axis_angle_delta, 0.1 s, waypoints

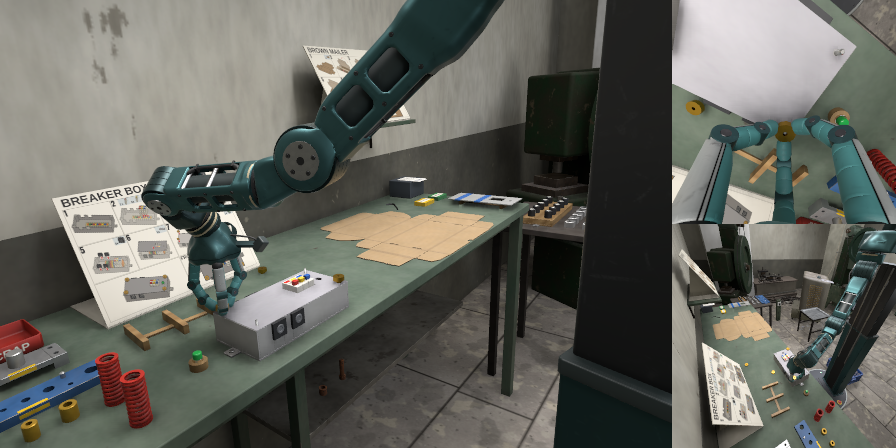R 517 214 75, 1 0 -100, -24 97 0, 16, tips 0 -16 150, 16 9 151, -13 7 150. Base. Camera -240 487 433, 78 -57 -27, -60 -80 -6

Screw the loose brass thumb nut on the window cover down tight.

position: -0.2 0.0 0.1; rotation: 0.22 0.83 -0.51 0.4; gripper: 2.0; thumb: 0.0 -0.1 0.0; index: 0.2 0.1 0.0; middle: -0.2 0.2 0.1
base: 0.0 0.0 -0.1
